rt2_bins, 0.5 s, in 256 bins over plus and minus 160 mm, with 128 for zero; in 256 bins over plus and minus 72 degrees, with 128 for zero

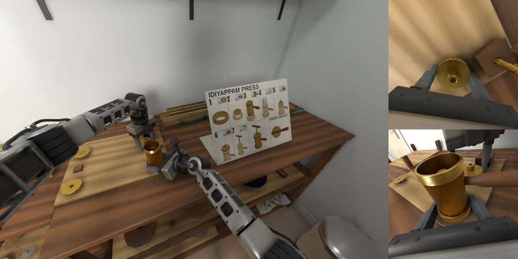R 483 215 28, 31 86 -41, 94 -34 0, 69. L 587 301 27, 0 0 -100, 93 -37 0, 70. Base. Camera 126 12 480, 79 11 -61, 14 -99 0

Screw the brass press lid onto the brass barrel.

0 128 128 128 128 128 128 118 128 128 171 128 128 143 117 128 128 128
